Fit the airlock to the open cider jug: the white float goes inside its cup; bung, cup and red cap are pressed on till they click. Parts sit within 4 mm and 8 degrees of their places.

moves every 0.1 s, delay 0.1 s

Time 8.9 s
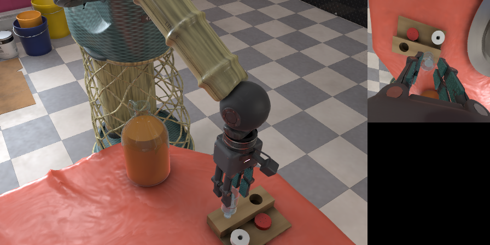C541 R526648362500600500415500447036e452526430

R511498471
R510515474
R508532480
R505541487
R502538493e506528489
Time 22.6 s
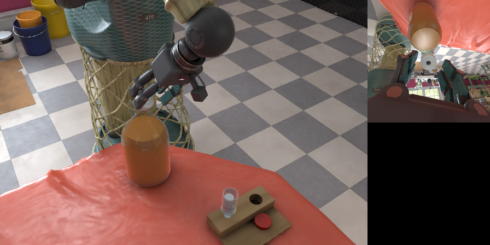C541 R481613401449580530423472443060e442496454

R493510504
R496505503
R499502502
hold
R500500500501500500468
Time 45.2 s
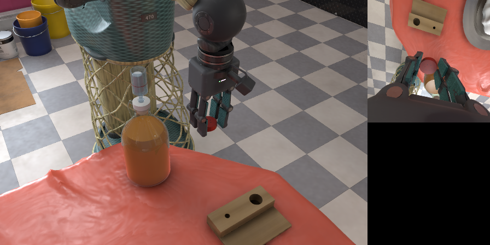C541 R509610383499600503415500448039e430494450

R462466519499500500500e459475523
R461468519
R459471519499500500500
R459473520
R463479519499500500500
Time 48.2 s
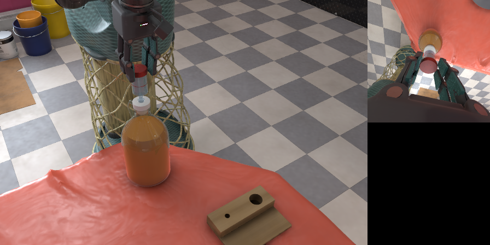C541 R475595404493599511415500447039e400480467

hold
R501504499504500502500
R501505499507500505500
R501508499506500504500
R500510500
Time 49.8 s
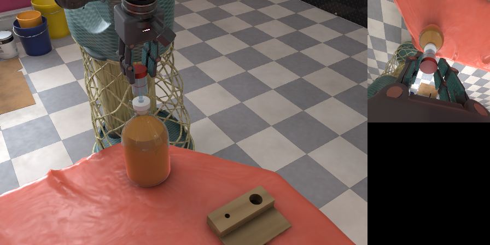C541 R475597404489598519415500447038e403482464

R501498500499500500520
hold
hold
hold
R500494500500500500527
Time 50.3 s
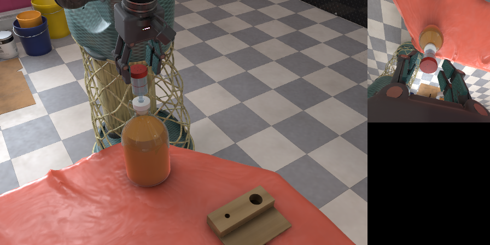C541 R475596404489598518415500447059e403482464

R500483500e493498504
R498471506497500498540
R493464514492500495526
R490465517489500493500
R492473514488500492500
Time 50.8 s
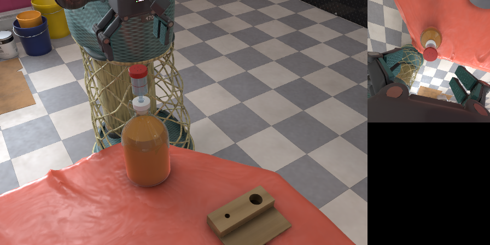C541 R473581408495600508415500447112e393476477

R496486506491500494500
R499495501
R501499500
hold
hold
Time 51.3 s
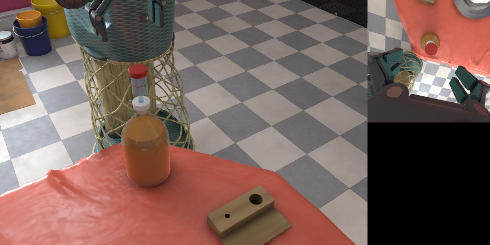C541 R472577410500600500415500447112e388473484

hold
hold
hold
hold
hold
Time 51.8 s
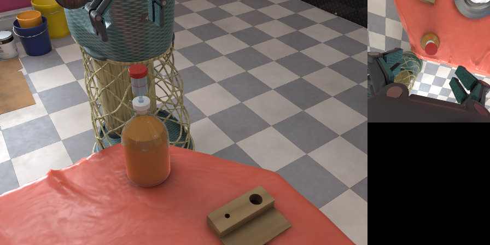C541 R472577410500600500415500447112e388473484

hold
hold
hold
hold
hold
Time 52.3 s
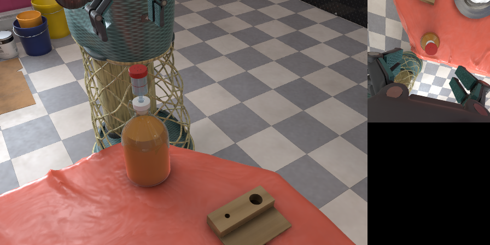C541 R472577410500600500415500447112e388473484

done
